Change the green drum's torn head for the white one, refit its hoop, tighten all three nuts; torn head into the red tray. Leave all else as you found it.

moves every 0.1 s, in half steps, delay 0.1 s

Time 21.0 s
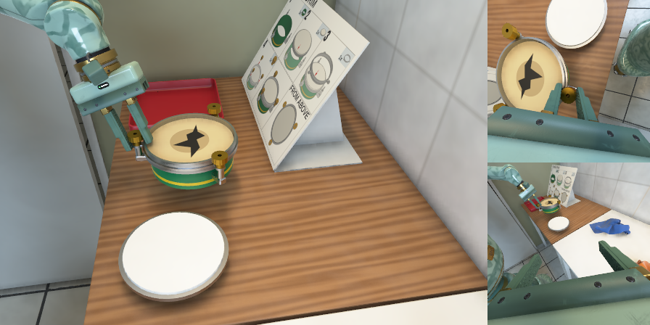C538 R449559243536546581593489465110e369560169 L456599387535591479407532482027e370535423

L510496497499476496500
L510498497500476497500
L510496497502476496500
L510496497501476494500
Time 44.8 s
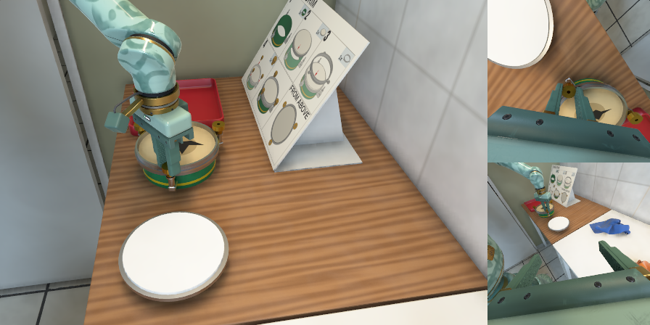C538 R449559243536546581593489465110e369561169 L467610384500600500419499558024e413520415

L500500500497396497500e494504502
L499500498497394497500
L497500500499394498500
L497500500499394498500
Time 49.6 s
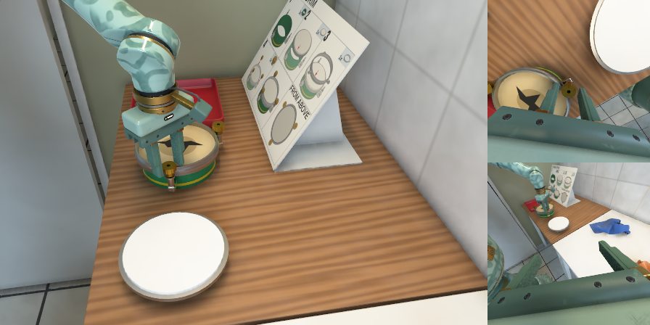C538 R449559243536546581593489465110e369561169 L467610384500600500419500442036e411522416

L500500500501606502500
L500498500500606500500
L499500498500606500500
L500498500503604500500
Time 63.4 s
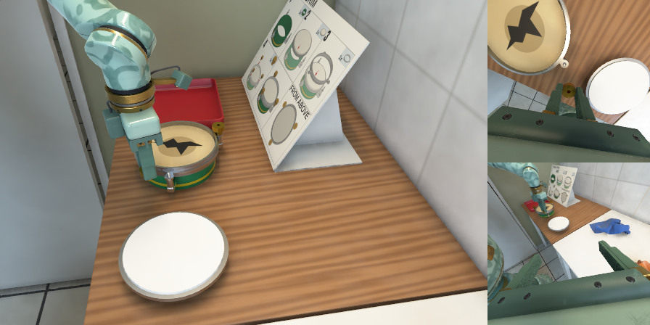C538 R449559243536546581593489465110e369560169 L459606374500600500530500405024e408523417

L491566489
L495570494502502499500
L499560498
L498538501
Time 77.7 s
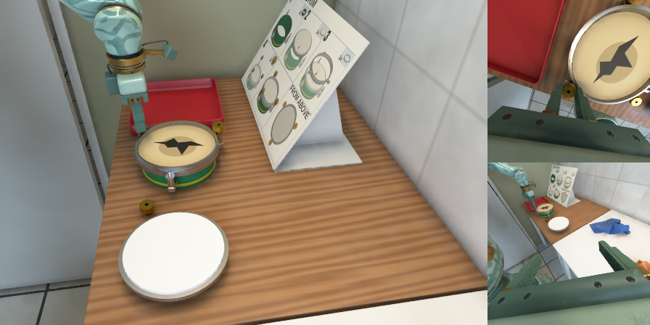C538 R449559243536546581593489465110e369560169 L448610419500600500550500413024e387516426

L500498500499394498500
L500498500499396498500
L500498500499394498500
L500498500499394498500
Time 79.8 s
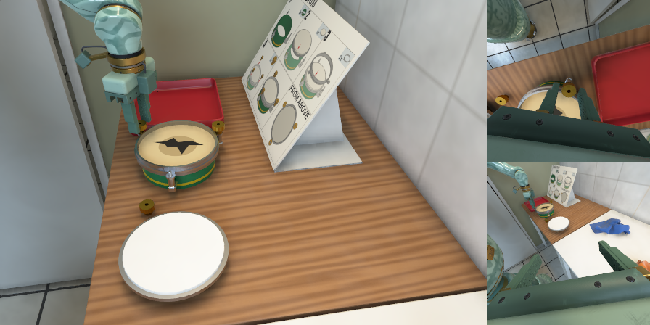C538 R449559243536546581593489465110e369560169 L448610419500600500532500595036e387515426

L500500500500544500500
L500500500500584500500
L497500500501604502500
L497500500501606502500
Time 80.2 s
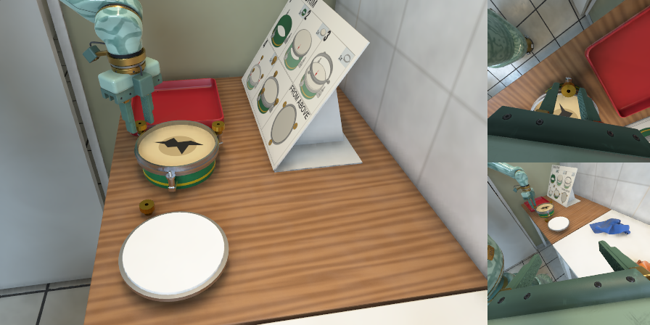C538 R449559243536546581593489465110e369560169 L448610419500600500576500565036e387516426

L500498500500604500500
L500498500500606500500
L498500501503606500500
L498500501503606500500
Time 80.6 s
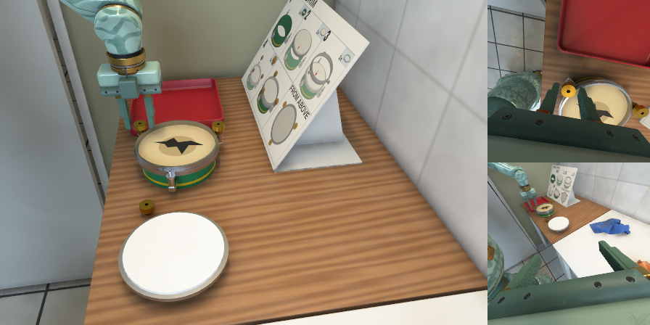C538 R449559243536546581593489465110e369560169 L447610419500600500600500491036e387516426

L500498500501606502500
L499498498501606502500
L499500498500606500500
L500500500500606500500
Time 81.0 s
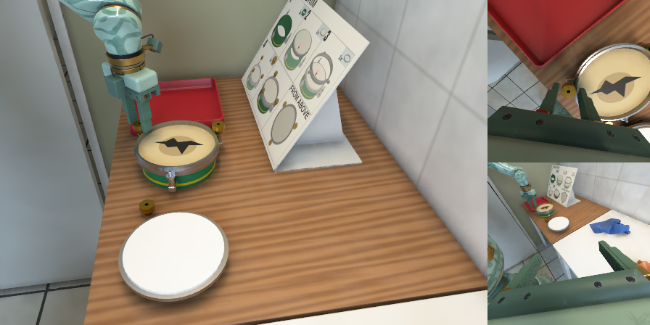C538 R449559243536546581593489465110e369560169 L447610419500600500563500422036e387516426

L500500500501606502500
L500500500501604502500
L500498500501606502500
L500498500500606500500e504492502
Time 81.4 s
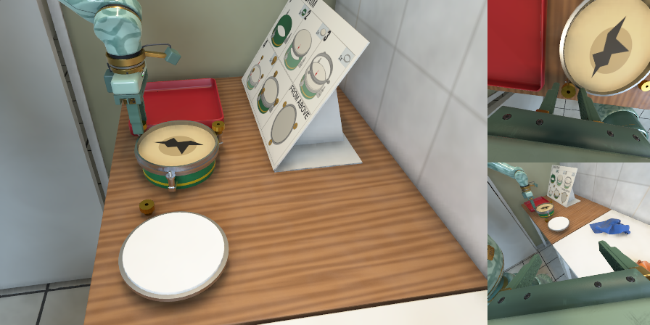C538 R449559243536546581593489465110e369560169 L447610419500600500487500401036e387516426

L497500500500606500500
L500498500501606502500
L498500501501606502500
L500500500501606502500
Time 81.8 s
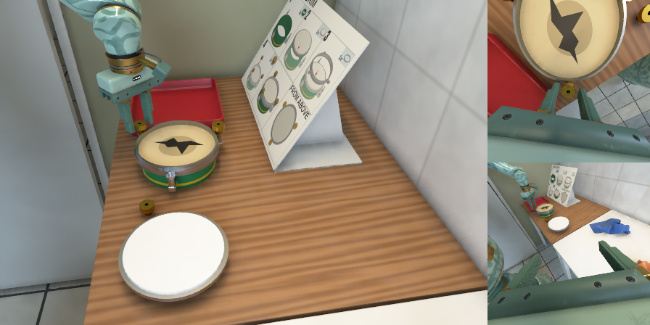C538 R449559243536546581593489465110e369560169 L447610419500600500419500441036e387515426

L497500500501606502500
L499498498501606502500
L500498500501604502500
L500500500501604502500
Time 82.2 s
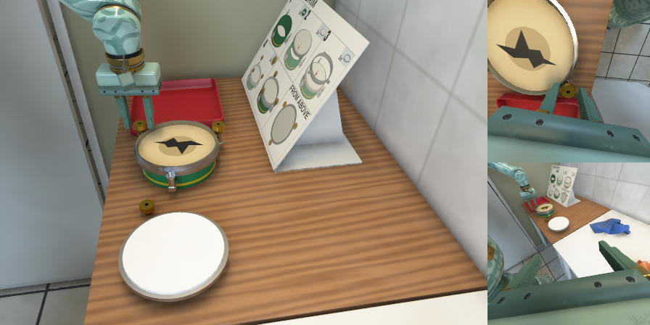C538 R449559243536546581593489465110e369560169 L447610419500600501402500518036e387515426

L500500500498604501500
L500500500498598501500
L498500501501560502500
hold
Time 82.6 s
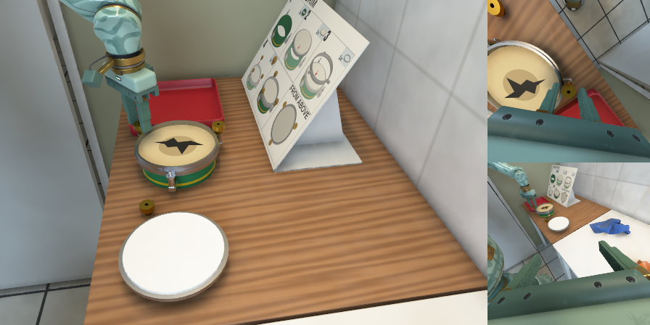C538 R449559243536546581593489465110e369560169 L447610419500600500433500574036e387515426

L499498498500502500500
hold
L500498500500500500479
hold
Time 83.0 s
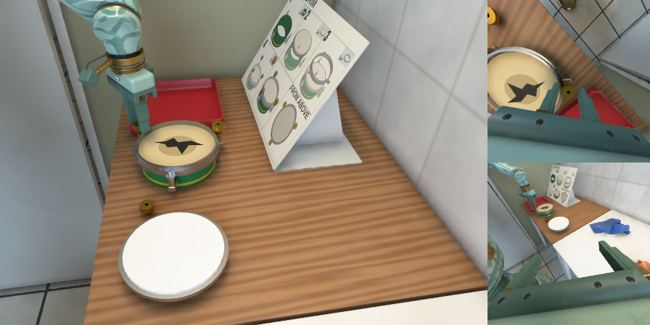C538 R449559243536546581593489465110e369560169 L447610419500600500434500575025e387515426

hold
L500500500
L500500500500492500500
L500500500500456500500
L500500500499416498500
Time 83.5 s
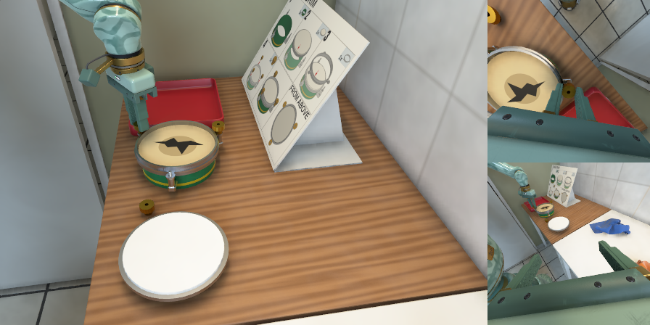C538 R449559243536546581593489465110e369560169 L447610419500600500429500570024e387515426

L500500500499398498500
L498500501499394498500
L498500501500394497500
L498500501500392497500
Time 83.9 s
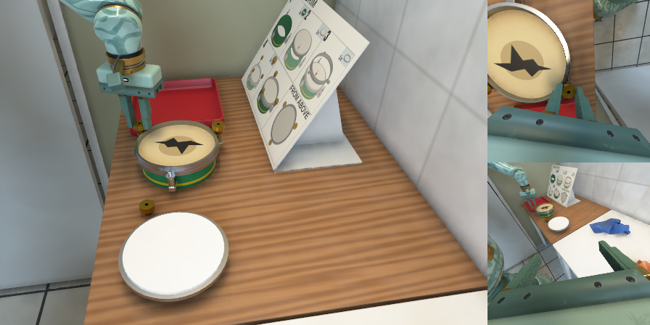C538 R449559243536546581593489465110e369560169 L447610419499600500400499502024e387515426

L498500501499392498500
L500500500499396498500
L500500500500396497500
L500500500500394497500e501494502
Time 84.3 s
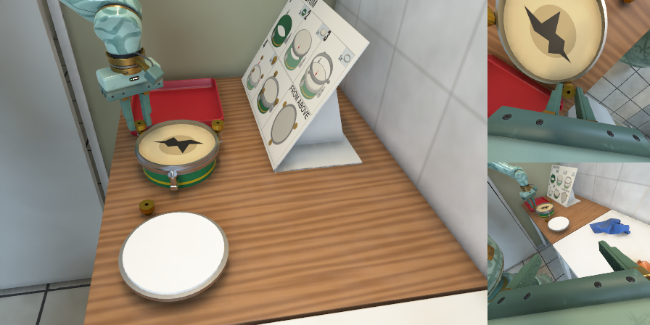C538 R449559243536546581593489465110e369560169 L447610419499600500429500429024e387516426

L498500501500394497500
L500500500499394498500
L500500500499394498500
L499500498499394498500
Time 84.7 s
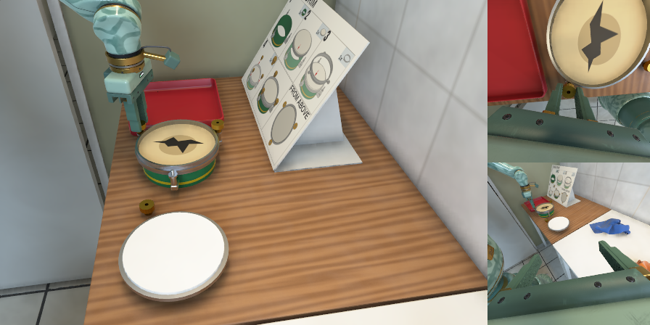C538 R449559243536546581593489465110e369560169 L447610419500600500503500400024e387515426

L499500498499396498500
L499500498499394498500
L499500498499394498500
L500500500499392498500
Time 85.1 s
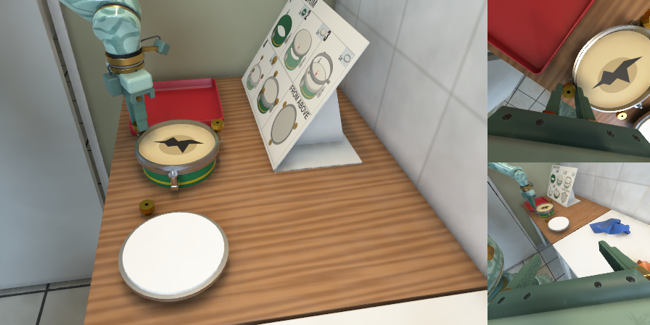C538 R449559243536546581593489465110e369560169 L447610419500600501574500433024e387515426

L502500499499396498500
L502498499497394497500
L502498499497394497500
L502498499499394498500
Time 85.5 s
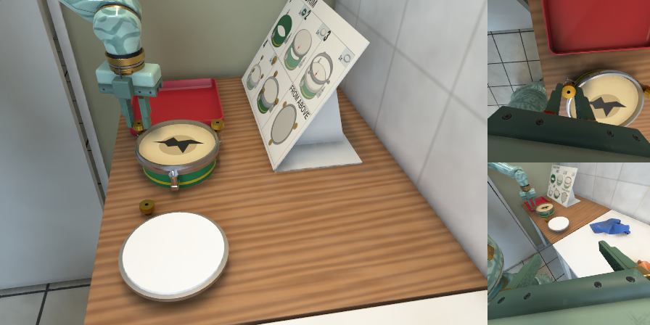C538 R449559243536546581593489465110e369560169 L447610419500600500600500507024e387516426

L502498499499396498500
L500498500500394497500
L500498500500392497500
L500498500499402498500
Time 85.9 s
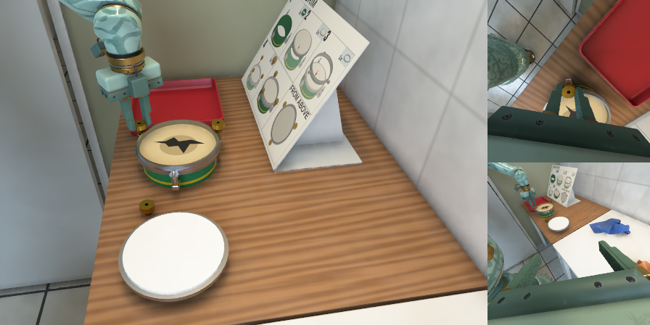C538 R449559243536546581593489465110e369560169 L447610419499600500564500576024e386516426

L500498500499438498500
hold
hold
hold
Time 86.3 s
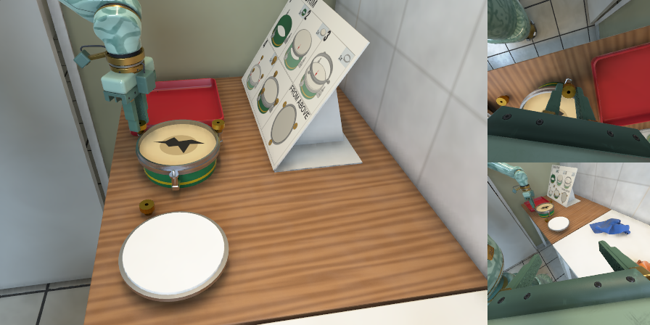C538 R449559243536546581593489465110e369560169 L447610419500600500532500595024e386516426

L500498500502500499512
hold
L500500500
hold
L500500500498524501500
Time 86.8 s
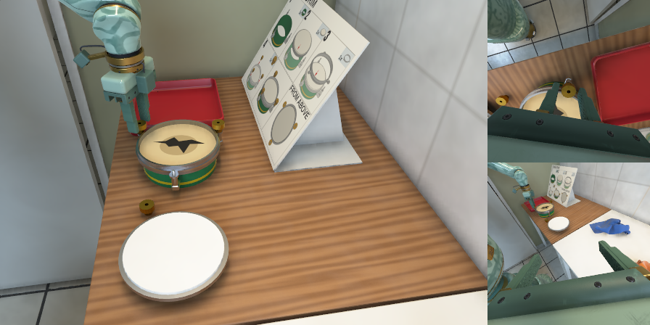C538 R449559243536546581593489465110e369560169 L447610419500600501532499595036e386516426

L500500500498566501500
L500500500500596500500
L499498498503604500500
L497498500501606502500
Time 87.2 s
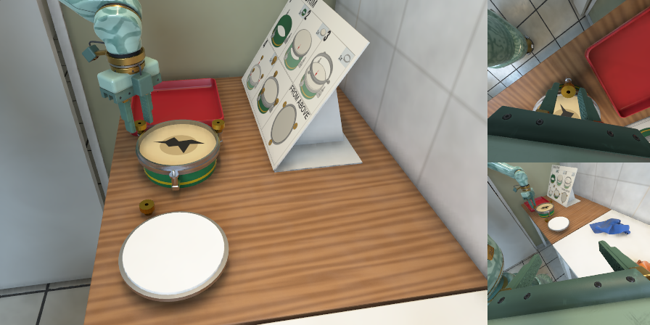C538 R449559243536546581593489465110e369560169 L447610419500600500575500566036e386516426

L498500501501606502500
L500500500500608500500
L500498500500606500500
L500498500501606502500
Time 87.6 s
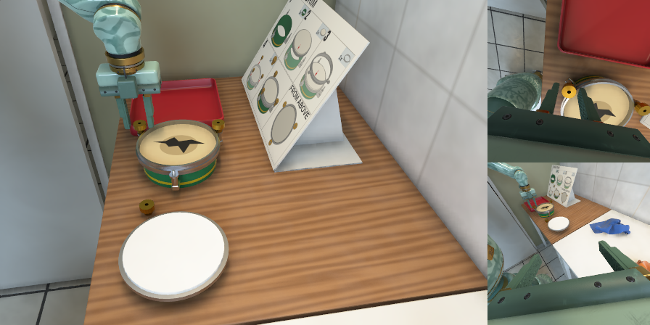C538 R449559243536546581593489465110e369560169 L447610419500600500599500490036e386516426

L500500500501604502500
L500500500501606502500
L500500500500606500500
L499500498500606500500
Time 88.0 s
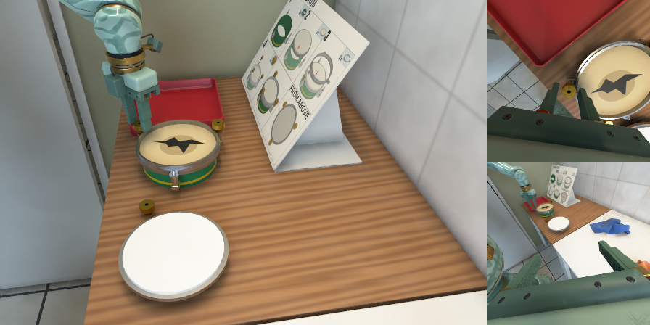C538 R449559243536546581593489465110e369560169 L447610419500600500562500422036e386516426

L498498501500604500500
L500498500501606502500
L500500500503604500500
L500500500500606500500
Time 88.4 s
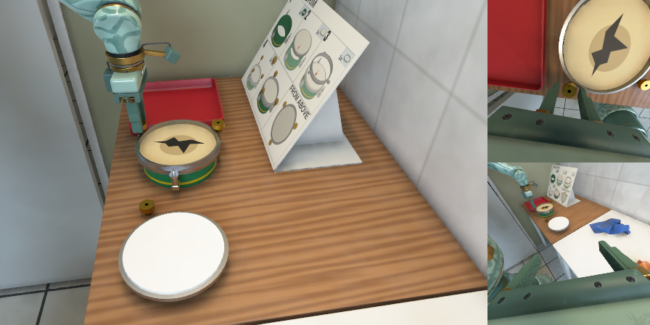C538 R449559243536546581593489465110e369560169 L447610419500600500487500401036e386516426

L500498500500606500500
L500498500501606502500
L500500500501608502500
L500500500501606502500
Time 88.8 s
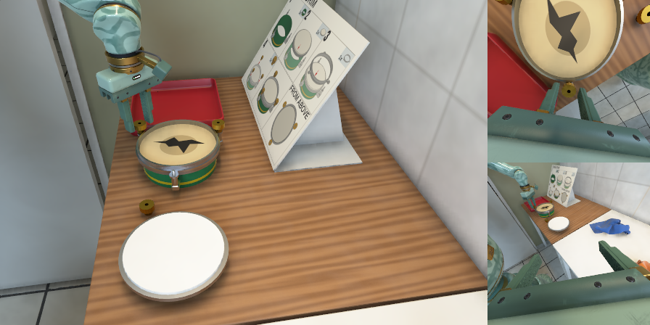C538 R449559243536546581593489465110e369560169 L447610419500600500419500441036e386516426

L499500498501604502500
L497500500501606502500
L498500501500606500500e504494502
L500498500500606500500
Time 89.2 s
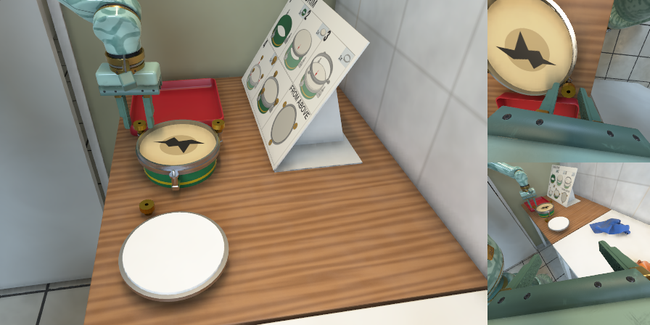C538 R449559243536546581593489465110e369560169 L447610419500600500402500518036e386516426

L502496499501604502500
L497500500501582502500
L500500500500538500500
hold
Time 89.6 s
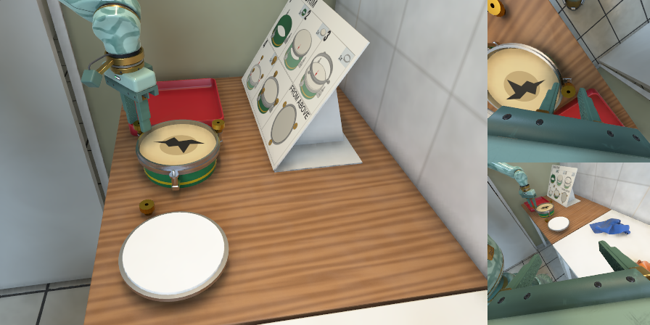C538 R449559243536546581593489465110e369560169 L447610419500600500433500574036e386515426

hold
L500498500500500500479
hold
hold
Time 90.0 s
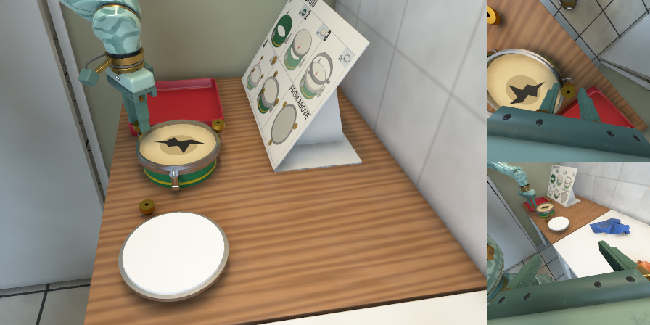C538 R449559243536546581593489465110e369560169 L447610419500600500434500575024e386516426

hold
L500500500500492500500
L500500500500454500500
L500500500500416500500
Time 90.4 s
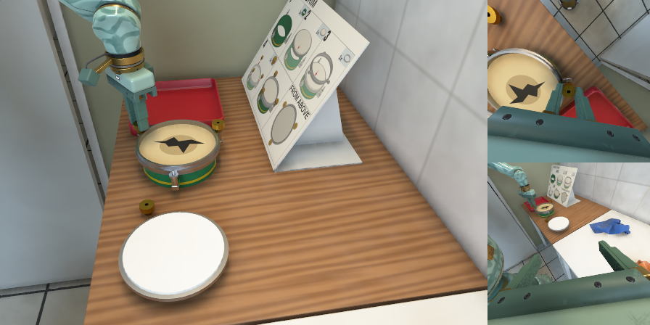C538 R449559243536546581593489465110e369560169 L447610419500600500429500570024e386516426

L500500500499398498500
L500500500499396498500
L500500500499396498500
L500500500499396498500
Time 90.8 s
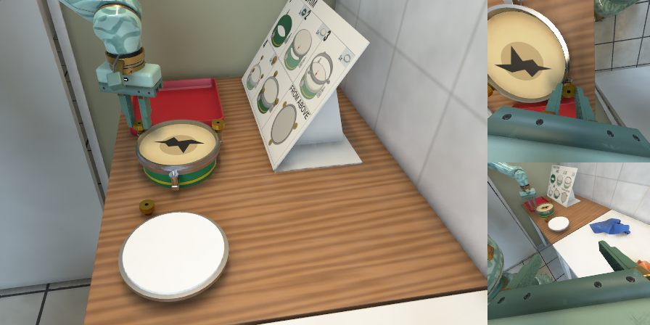C538 R449559243536546581593489465110e369560169 L447610419500600500400499501024e387516426

L500500500499394498500
L500500500500394497500
L500500500500396497500
L500500500500394497500
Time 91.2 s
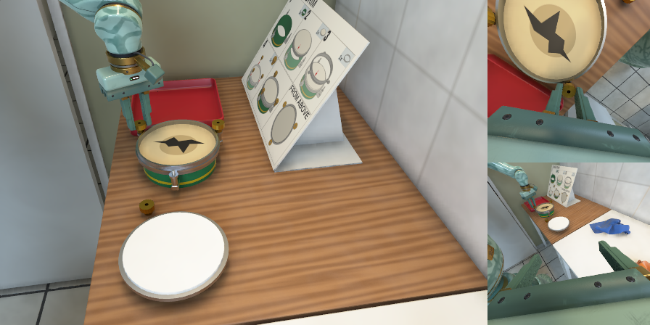C538 R449559243536546581593489465110e369560169 L447609419499600500429500429024e386516426

L500500500500394497500
L500500500500394497500
L500500500500394497500
L499500498499396498500
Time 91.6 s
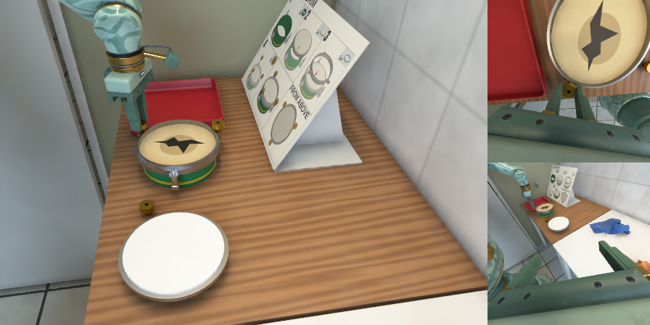C538 R449559243536546581593489465110e369560169 L447609419500600500502500400024e386516426

L499500498499394498500
L499500498499392498500
L499500498499394498500
L499498498499394498500e501494502
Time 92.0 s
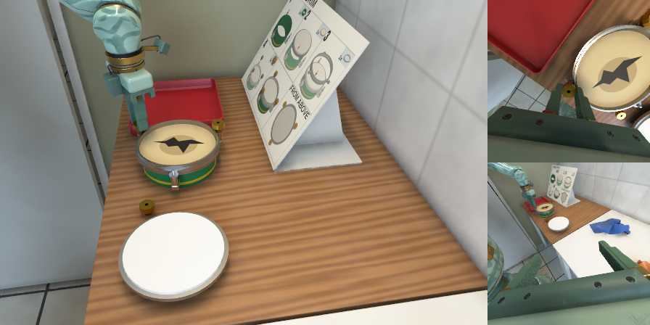C538 R449559243536546581593489465110e369560169 L447609419500600501574500432024e386517426

L500498500499394498500
L500498500499394498500
L500498500499394498500
L500498500497394497500
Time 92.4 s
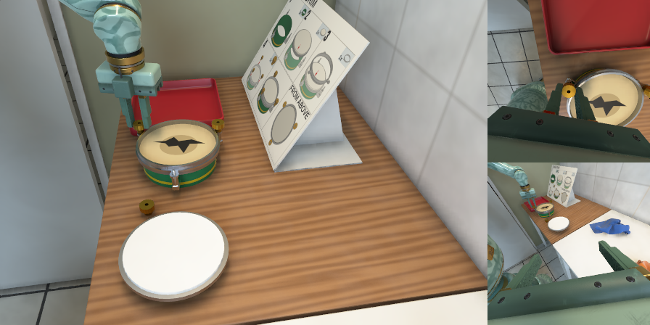C538 R449559243536546581593489465110e369560169 L447609419499600501600501507024e386516426

L500498500499396496500
L500498500500396497500
L500498500499394498500
L500498500499400498500
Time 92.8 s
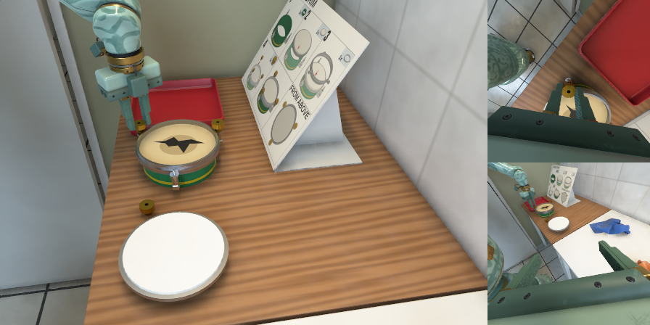C538 R449559243536546581593489465110e369560169 L447609419500600500564500577024e386516426

L500498500500440500500
L500498500500478500500
hold
hold
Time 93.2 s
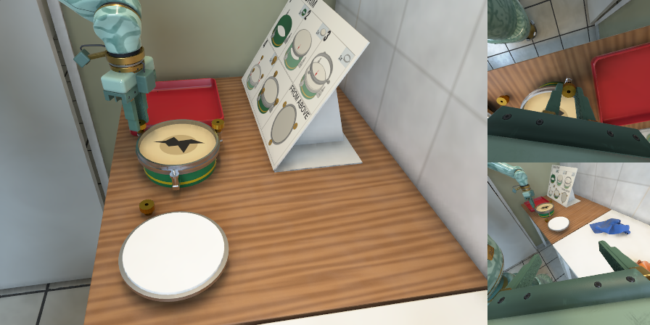C538 R449559243536546581593489465110e369560169 L447609419500600500532500595024e386516426

L500498500500502500512
hold
hold
hold
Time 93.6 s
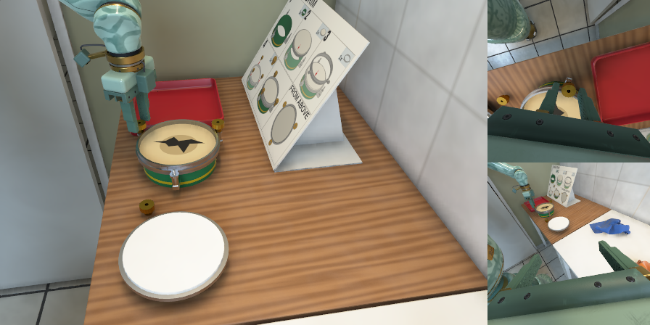C538 R449559243536546581593489465110e369560169 L447609419500600500532500595036e386516426

L500500500500506500500
L500500500500544500500
L499500498500584500500
L497500500500602500500
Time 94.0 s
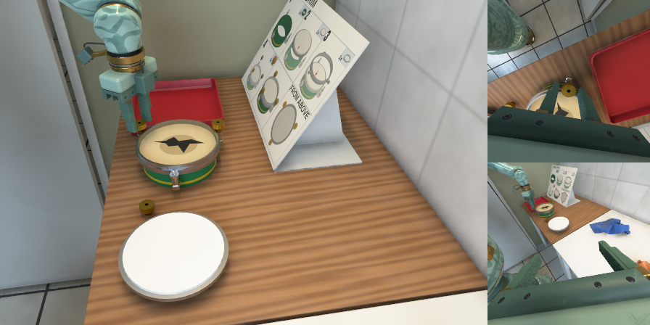C538 R449559243536546581593489465110e369560169 L447609419500600500561500579036e386516426

L498500501501606502500
L500500500503606500500
L500500500502606499500
L500498500501604502500
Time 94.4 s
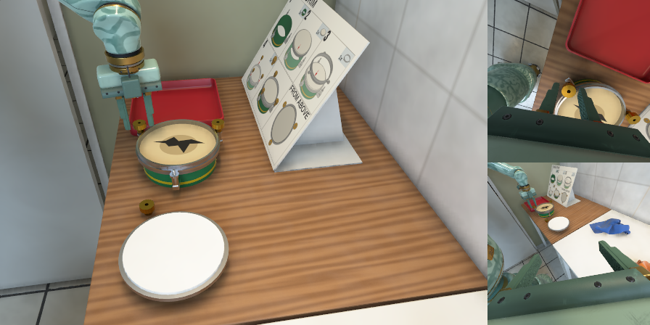C538 R449559243536546581593489465110e369560169 L447609419500600500599500511036e386516426

L500498500501606502500
L500500500500606500500
L500500500501606502500
L499500498501604502500
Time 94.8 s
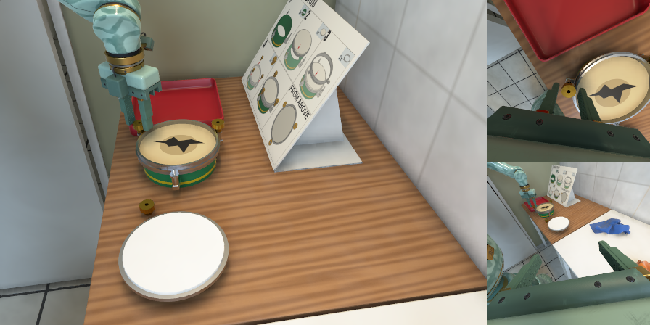C538 R449559243536546581593489465110e369560169 L447609419500600500576500435036e386517426

L499500498500604500500e504492502
L500500500500604500500
L500498500501604502500
L497500500501604502500
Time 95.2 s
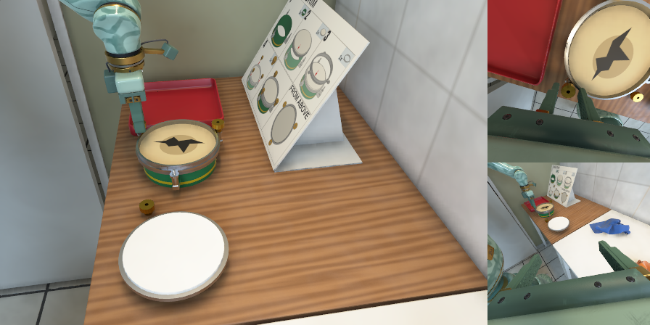C538 R449559243536546581593489465110e369560169 L447610419500600500507500400036e386516426

L500498500500606500500
L500498500500606500500
L500500500501606502500
L500500500501606502500
